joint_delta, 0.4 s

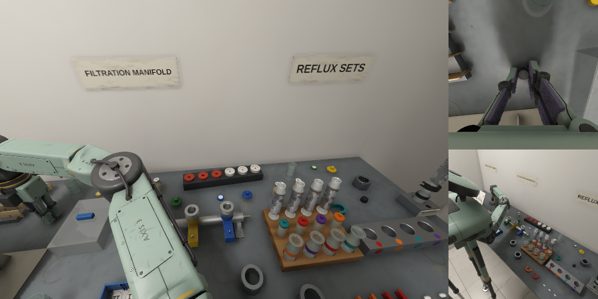R joints -25 102 -96 54 -77 93 85, 631 528 874, 0 0 -100, -9 -100 0, 19. Torso joints 605. Base. Camera 244 -7 1353, 83 -7 -55, -8 -100 0

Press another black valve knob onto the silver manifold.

R498508504494504509497481 B500500500
